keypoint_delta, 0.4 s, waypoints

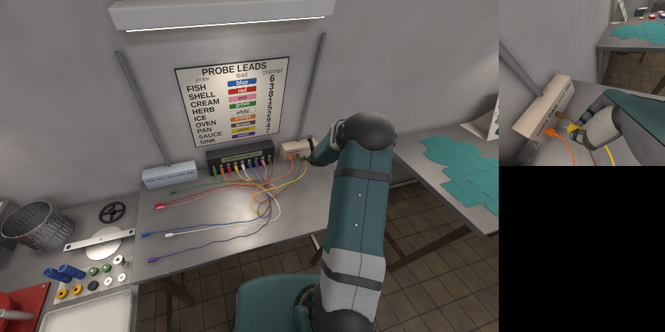R 267 703 678, -49 69 53, 87 38 32, 1, tips 16 35 124, 16 56 126, 7 45 62. Base. Head 0 48. Camera 1661, 0 74 67, 100 0 0

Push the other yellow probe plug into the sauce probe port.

R557551534512500512505497506t504532485i507467482m500500500 B500500500 E500499
